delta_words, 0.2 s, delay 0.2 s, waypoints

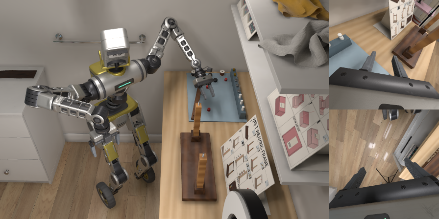R -268 1149 975, 0 100 0, 79 0 61, 110. L 262 1257 1463, 37 58 -72, -86 -8 -50, 46. Base. Camera 1437, 0 68 73, 100 0 0

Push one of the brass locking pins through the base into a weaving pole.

R right 1 down 1 L right 47 down 7 away 77 tipaway 3 ccw 17 tipleft 3 B500500500
